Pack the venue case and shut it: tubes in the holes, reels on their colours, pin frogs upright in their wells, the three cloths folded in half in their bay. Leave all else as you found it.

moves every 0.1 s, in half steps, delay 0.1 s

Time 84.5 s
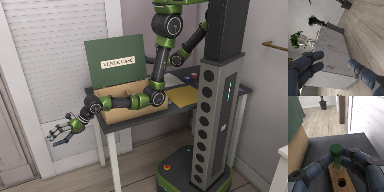C528 R441653623416542466462500593011t500487645i512515646m488515646e558621623 L394652443426522436495593537043t500531646i512470647m488470646e510637515

R603486566500520500500
R606492567500522500500
R606496567499524503500
R606496567499524503500
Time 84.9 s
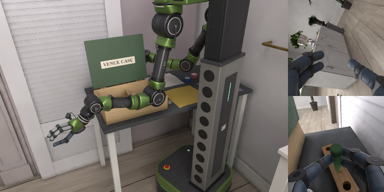C528 R458650634413543476474500597011t500487645i512515646m488515646e575631621 L394652443426522436495593537043t500531646i512470647m488470646e510637515

R606496564498524501500
R610494558500526500500
R614492546500528500500
R618488525500530500500
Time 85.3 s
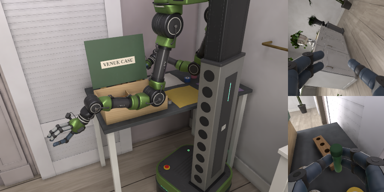C528 R477650645410542490489500599011t500487645i512515646m488515646e590636616 L394652443426522436495593537043t500531646i512470647m488470646e510637515

R619484503500530500500
R614480476500528500500
R607474449501524502500
R594470427501520502500
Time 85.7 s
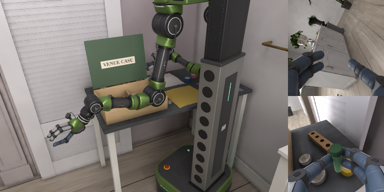C528 R497647646410543505506500600011t500487645i512515646m488515646e607640603 L394652443426522436495593537043t500531646i512470647m488470647e510637515

R583468413500516500500
R569470402
R559468397498502501500
R542470391499494503500
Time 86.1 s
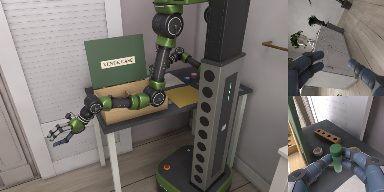C528 R510642631411543514515500599011t500487645i512515646m488515646e625638587 L394652443426522436495593537043t500531646i512470647m488470646e510637515

R521470387499486503500
R500474383501478502500
R485476383500472500500
R476484383500468500500
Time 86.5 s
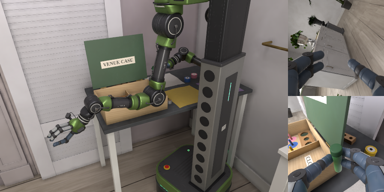C528 R513637611410542507507500600011t500487645i512515646m488515646e638634584 L394652443426522436495593537043t500531646i512470647m488470647e510637515

R470490385498468501500i500489496m500491497
R464498386498468501500
R458500388498468501500
R452502389500466500500
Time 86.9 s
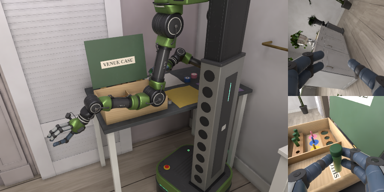C528 R507636591410542490489500599011t500487645i512515646m488515646e637635593 L394652443426522436495593537043t500531646i512470647m488470646e510637515

R448504391500466500500
R444506391500466500500
R440508393500466500500
R438514397501464497500
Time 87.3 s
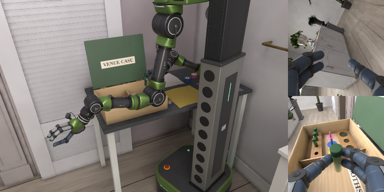C528 R498636571413542473470500596011t500487645i512515646m488515646e626639599 L394652443426522436495593537043t500531646i512470647m488470646e510637515

R437522400502462496500
R438530404504464495500
R437536412504468495500
R444542426504478495500
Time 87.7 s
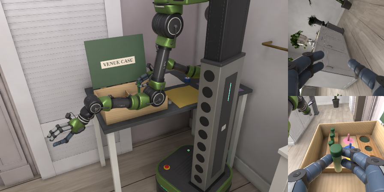C528 R487641554422544457451499587011t500487645i512515646m488515646e607640600 L394652443426522436495593537043t500531646i512470647m488470646e510637515

R452546443503486498500
R462548460
R473544474
R484536484
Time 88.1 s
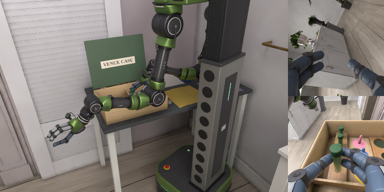C528 R478649544426546451444498583011t500487645i512515646m488515646e595639598 L394652443426522436495593537043t500531646i512470647m488470646e510637515

R490526492
R495516496
hold
hold
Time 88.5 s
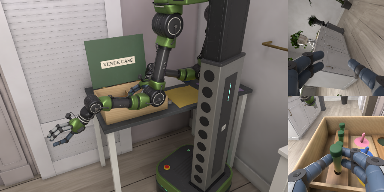C528 R476653542426546451444498583011t500487645i512515646m488515646e593638598 L394652443426522436495593537043t500531646i512470647m488470646e510637515

hold
R504500500
R503502498
R503508498
R503514498
R504520500
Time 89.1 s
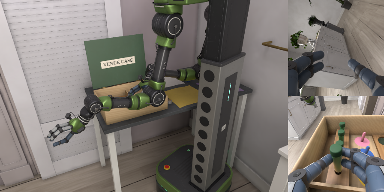C528 R476654542426546451444498583011t500487645i512515646m488515646e593638598 L394652443426522436495593537043t500531646i512470647m488470646e510637515

R504522500
R503522501
R502520499
R502516499
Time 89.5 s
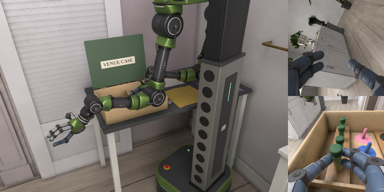C528 R477658542426546451444498583011t500487645i512515646m488515646e593638598 L394652443426522436495593537043t500531646i512470647m488470647e510637515

R502514499
R503510501
R503506501
hold
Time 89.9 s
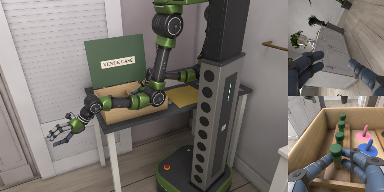C528 R476661542426546451444498583011t500487645i512515646m488515646e593638598 L394652443426522436495593537043t500531646i512470647m488470647e510637515

hold
hold
Rt500505498i500494498m500495499
Rt500501500i500499500m500499500
Rt500498500i500502500m500501500
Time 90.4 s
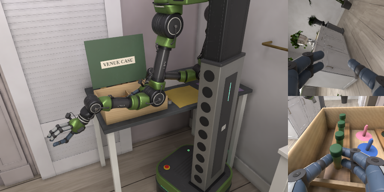C528 R476661542426546451444498583012t500487645i512515646m488516646e593638598 L394652443426522436495593537043t500531646i512470647m488470646e510637515

Rt500498500i500503500m500503500
Rt500497500i500504500m500504500
Rt500490500i500507500m500508500
Rt500487500i500510500m500510500
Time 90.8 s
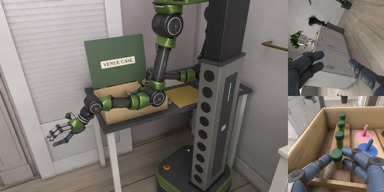C528 R476661542426546451444498583018t500483645i512519647m488519646e593638598 L394652443426522436495593537043t500531646i512470647m488470646e510637515

hold
hold
hold
hold
hold
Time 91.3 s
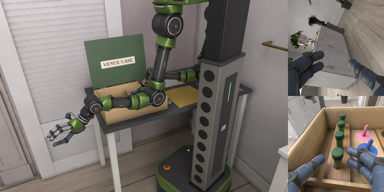C528 R476661542426546451444498583039t500471645i512528647m488528646e593638598 L394652443426522436495593537043t500531646i512470647m488470646e510637515

R509492504t500491500i500508500m500508500
R517482509t500487500i500513500m500513500
R533466520t500488500
R546452533500502500500
R560442553499506498500
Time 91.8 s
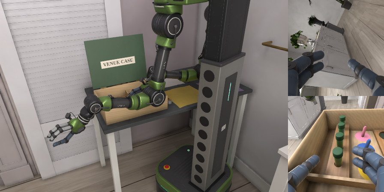C528 R479658544426546451444498583063t500459645i512539647m488539647e595639598 L394652443426522436495593537043t500531646i512470647m488470647e510637515

R566440567499514498500
R567444581500522496500
R565452589500530496500
R563462597500534496500
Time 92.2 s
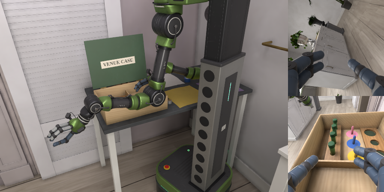C528 R490648556423548458452499588065t500458645i512540647m488541646e607640600 L394652443426522436495593537043t500531646i512470647m488470646e510637515

R563472600501536495500
R560480604500538493500
R559486605500538493500
R557490606500540493500
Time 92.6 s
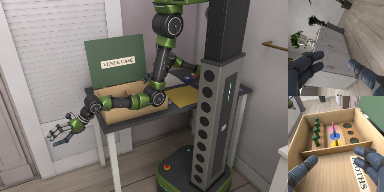C528 R501643573418551475471501596066t500458645i512540647m488541646e623639600 L394652443426522436495593537043t500531646i512470647m488470646e510637515

R553494608502540492500
R550496610503540489500
R545498613503540489500
R541500615502538487500
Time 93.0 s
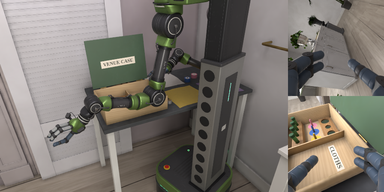C528 R510642592417555494493501600066t500458645i512540647m488541646e635636595 L394652443426522436495593537043t500531646i512470647m488470646e510637515

R539504614501534486500
R535508617500532484500
R531512617499530482500
R516516619498528480500
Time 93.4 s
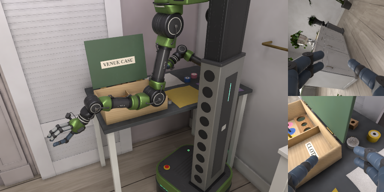C528 R516643612422562510513501599066t500458645i512540647m488541646e636635588 L394652443426522436495593537043t500531646i512470647m488470646e510637515

R499522618497524476500
R473526614496518474500
R453532608496514474500
R436536599494512475500
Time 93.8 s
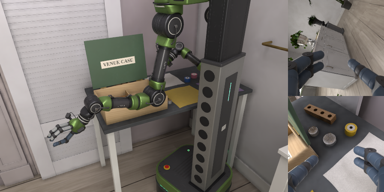C528 R516647632433572517526501597066t500458645i512540647m488541646e624638590 L394652443426522436495593537043t500531646i512470647m488470646e510637515

R429542592494508475500
R422546580493506476500
R417548568494504478500
R410546548494502483500
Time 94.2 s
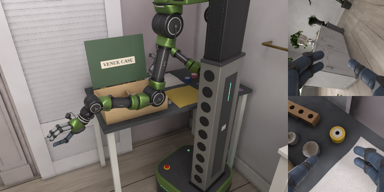C528 R503655647445582517531501595066t500458645i512540647m488541646e606640604 L394652443426522436495593537043t500531646i512470647m488470647e510637515

R411546530496500486500
R427550514
R449556508500500496500
R473554505
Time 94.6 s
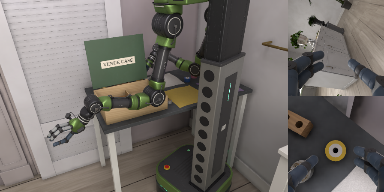C528 R489664653452587515531501595066t500458645i512540647m488541646e591637614 L394652443426522436495593537043t500531646i512470647m488470646e510637515

R488548503
R497534502
R500524500
hold
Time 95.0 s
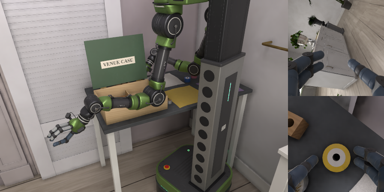C528 R486672654453587515531500595066t500458645i512540647m488541646e589636615 L394652443426522436495593537043t500531646i512470647m488470646e510637515

hold
R502500499
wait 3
R503498501t500504500i500496500m500496500
R503496501t500505500i500495500m500495500
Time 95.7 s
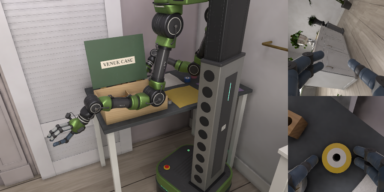C528 R486673653453587515531500595066t500458645i512540647m488541646e589636614 L394652443426522436495593537043t500531646i512470647m488470646e510637515

Rt500505500i500495500
Rt500505500i500495500m500495500
Rt500505500i500495500m500495500
Rt500505500i500495500m500495500
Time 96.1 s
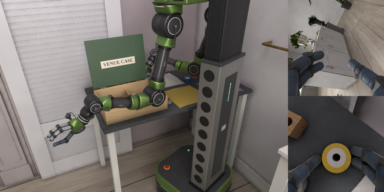C528 R486673654452587515531500595054t500464645i512535647m488536646e589636614 L394652443426522436495593537043t500531646i512470647m488470646e510637515

Rt500505500i500495500m500495500
Rt500505500i500495500m500495500
Rt500505500i500495500m500495500
Rt500499500i500499500m500495500
Rt500504499i500497499m500498500
Rt500510497i500492498m500494498
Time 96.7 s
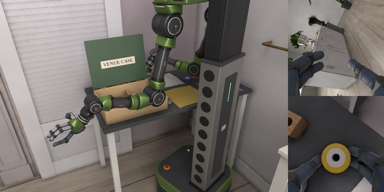C528 R486672654452587515531500595044t500469646i512530647m488529647e589636614 L394652443426522436495593537043t500531646i512470647m488470646e510637515

Rt500517495i500488497m500490497
R502496499t500517495i500487497m500488497
R502490499
R503482501i500486497
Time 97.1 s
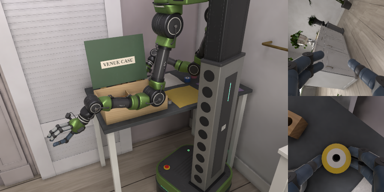C528 R486672654452587515531500595041t500471644i512529647m488529646e589636614 L394652443426522436495593537043t500531646i512470647m488470647e510637515

R504466500
R512450500
R535438493502500503500
R563434488501500506500
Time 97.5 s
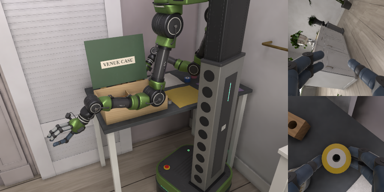C528 R486668653452587515531500595041t500471644i512529647m488529646e589636615 L394652443426522436495593537043t500531646i512470647m488470646e510637515

R587436473502500508500
R597438460503500510500
R599444440504500511500
R596450426503500512500
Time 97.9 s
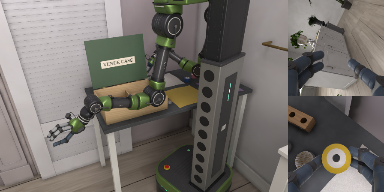C528 R498657650449584517531500595041t500471644i512529647m488529646e598639609 L394652443426522436495593537043t500531646i512470647m488470646e510637515

R588458414503498512500
R580462405502496511500
R563466395503494510500
R544466387502492508500
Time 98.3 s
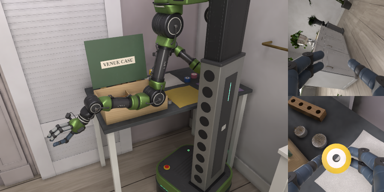C528 R513649636443580518530500595041t500471644i512529647m488529646e615640597 L394652443426522436495593537043t500531646i512470647m488470646e510637515

R518470382501488506500
R495474379500484504500
R473480378500480504500
R459486382499476503500
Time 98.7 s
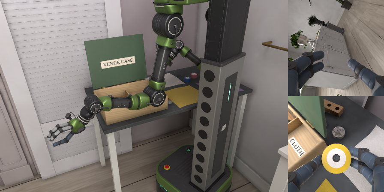C528 R517643616439578516525499597041t500471644i512529647m488529646e627638593 L394652443426522436495593537043t500531646i512470647m488470646e510637515

R445492386497472499500
R435498392497468495500
R424502397498464492500
R416504403498462489500
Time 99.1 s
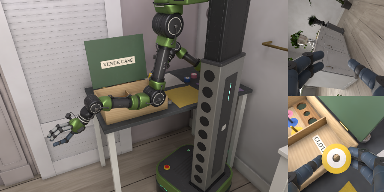C528 R509642596437578507510500600041t500471644i512529647m488529646e621639599 L394652443426522436495593537043t500531646i512470647m488470646e510637515

R410504409498460489500
R406506414500460488500
R406512421502458487500
R408518429503458489500
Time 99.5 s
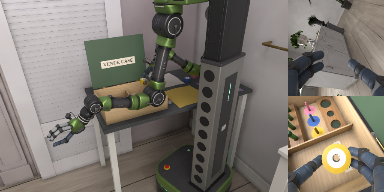C528 R493643579443582493487500599041t500471644i512529647m488529646e599639600 L394652443426522436495593537043t500531646i512470647m488470646e510637515

R414526435503460489500
R418532442502462492500
R429536447500468493500
R439538457500476496500
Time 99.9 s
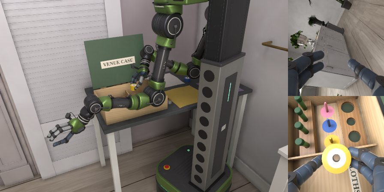C528 R478648567452586482464500593041t500471644i512529647m488529646e578634599 L394652443426522436495593537043t500531646i512470647m488470646e510637515

R454538467501484497500
R468534477500490500500
R480526486501494502500
R489518493
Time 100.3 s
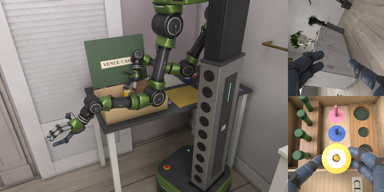C528 R468654561457587476453500588041t500471644i512529647m488529646e567630597 L394652443426522436495593537043t500531646i512470647m488470646e510637515

R495510496
hold
hold
hold
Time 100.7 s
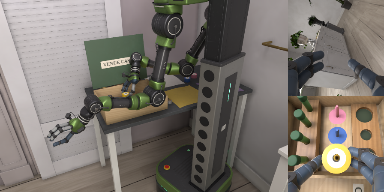C528 R466657560456587476452500588041t500471644i512529647m488529646e566629596 L394652443426522436495593537043t500531646i512470647m488470646e510637515

R503500501
R503504501
R503510501
R503518501
R503524501
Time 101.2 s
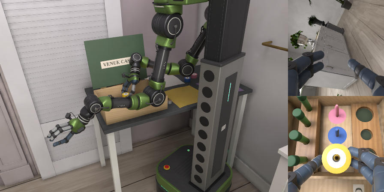C528 R466658560456587476452500588041t500471644i512529647m488529646e566629596 L394652443426522436495593537043t500531646i512470647m488470646e510637515

R503528501
R503530501t500515497i500486496m500487497
R503530501
R503530501
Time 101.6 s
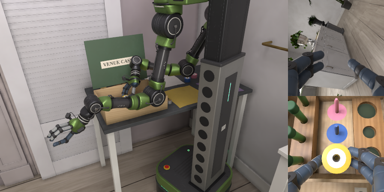C528 R466663560456587476452500588041t500471645i512529646m488529646e567629597 L394652443426522436495593537043t500531646i512470647m488470646e510637515

R502526499
R503522498
R502516499
R503512501
